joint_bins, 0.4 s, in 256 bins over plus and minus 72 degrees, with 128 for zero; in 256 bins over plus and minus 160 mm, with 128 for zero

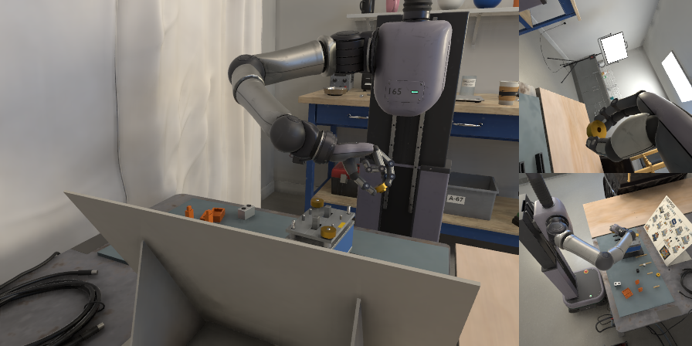R joints 77 51 80 99 -24 -56 -120, 395 0 904, 0 60 -80, -55 67 50, 17, tips 12 24 105, 20 55 106, 5 54 104, -8 36 47. Torso joints 775. Base. Camera 1099 101 1146, -85 -43 -31, -45 89 0

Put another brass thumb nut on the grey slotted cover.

172 78 79 93 113 88 115 8 128 128 128 128 128 128 128 128 128 128 128 128 128 128 128 128
